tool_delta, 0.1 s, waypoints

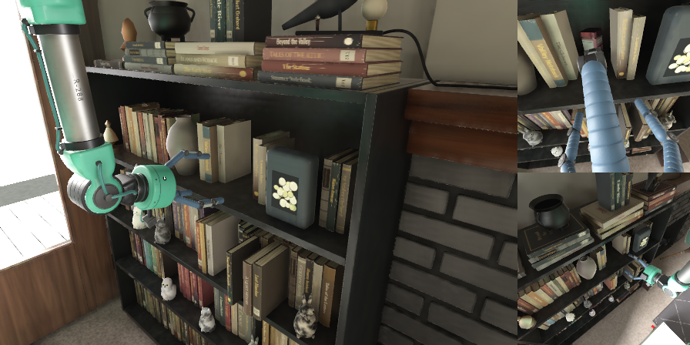R -137 340 808, 62 25 75, 71 -57 -40, 128. Camera 715, 0 36 93, 100 -1 0

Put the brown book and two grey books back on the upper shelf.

R460437504494507520500
